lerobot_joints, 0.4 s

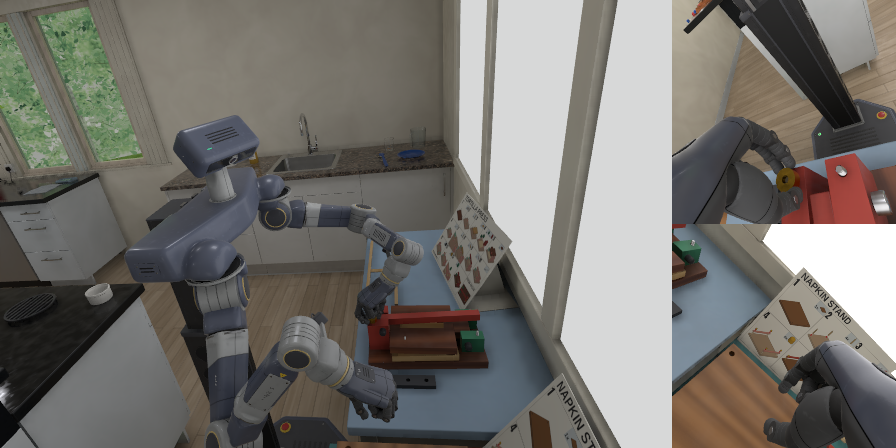R joints 73 45 -41 115 55 -105 -6, 415 -359 242, 0 0 -100, 99 17 0, 18, tips 15 24 125, 16 69 125, 7 44 74, -10 40 66, -22 39 59. L joints 19 71 -84 78 107 -99 -100, 380 34 139, 0 0 -100, 94 34 0, 21, tips 17 -31 124, 23 -65 125, 7 -67 125, -10 -42 56, -22 -41 51. Torso joints 658. Base. Camera 486 -847 887, -18 88 -43, 98 13 -13
{"right_j1.pos": 73.0, "right_j2.pos": 45.3, "right_j3.pos": -41.0, "right_j4.pos": 115.3, "right_j5.pos": 54.6, "right_j6.pos": -105.0, "right_j7.pos": -6.3, "right_grip.pos": 19, "right_thumb_x.pos": 15.0, "right_thumb_y.pos": 23.6, "right_thumb_z.pos": 124.8, "right_index_x.pos": 15.6, "right_index_y.pos": 69.1, "right_index_z.pos": 125.4, "right_middle_x.pos": 6.6, "right_middle_y.pos": 43.7, "right_middle_z.pos": 73.8, "right_ring_x.pos": -9.9, "right_ring_y.pos": 40.0, "right_ring_z.pos": 65.7, "right_little_x.pos": -21.6, "right_little_y.pos": 39.1, "right_little_z.pos": 59.0, "left_j1.pos": 19.1, "left_j2.pos": 71.4, "left_j3.pos": -83.6, "left_j4.pos": 77.5, "left_j5.pos": 106.9, "left_j6.pos": -99.4, "left_j7.pos": -99.6, "left_grip.pos": 21, "left_thumb_x.pos": 16.8, "left_thumb_y.pos": -30.5, "left_thumb_z.pos": 124.1, "left_index_x.pos": 23.2, "left_index_y.pos": -65.3, "left_index_z.pos": 125.3, "left_middle_x.pos": 6.5, "left_middle_y.pos": -66.9, "left_middle_z.pos": 125.0, "left_ring_x.pos": -10.1, "left_ring_y.pos": -42.0, "left_ring_z.pos": 56.3, "left_little_x.pos": -22.1, "left_little_y.pos": -41.2, "left_little_z.pos": 51.4, "t1.pos": 658.0, "forward.pos": 0.0, "left.pos": 0.0, "turn_left.pos": 0.0}

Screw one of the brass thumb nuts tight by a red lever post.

{"right_j1.pos": 73.1, "right_j2.pos": 45.2, "right_j3.pos": -41.0, "right_j4.pos": 115.2, "right_j5.pos": 54.6, "right_j6.pos": -104.9, "right_j7.pos": -6.5, "right_grip.pos": 18, "right_thumb_x.pos": 15.2, "right_thumb_y.pos": 22.8, "right_thumb_z.pos": 124.8, "right_index_x.pos": 15.5, "right_index_y.pos": 69.0, "right_index_z.pos": 125.4, "right_middle_x.pos": 6.5, "right_middle_y.pos": 43.9, "right_middle_z.pos": 73.9, "right_ring_x.pos": -9.9, "right_ring_y.pos": 39.9, "right_ring_z.pos": 65.7, "right_little_x.pos": -21.4, "right_little_y.pos": 39.1, "right_little_z.pos": 59.0, "left_j1.pos": 37.3, "left_j2.pos": 66.0, "left_j3.pos": -85.5, "left_j4.pos": 95.9, "left_j5.pos": 97.5, "left_j6.pos": -76.3, "left_j7.pos": -58.9, "left_grip.pos": 21, "left_thumb_x.pos": 16.1, "left_thumb_y.pos": -32.3, "left_thumb_z.pos": 123.5, "left_index_x.pos": 23.2, "left_index_y.pos": -66.5, "left_index_z.pos": 125.2, "left_middle_x.pos": 6.5, "left_middle_y.pos": -66.2, "left_middle_z.pos": 124.9, "left_ring_x.pos": -10.1, "left_ring_y.pos": -41.5, "left_ring_z.pos": 56.1, "left_little_x.pos": -21.2, "left_little_y.pos": -40.9, "left_little_z.pos": 51.6, "t1.pos": 658.2, "forward.pos": 0.0, "left.pos": -0.1, "turn_left.pos": 0.0}
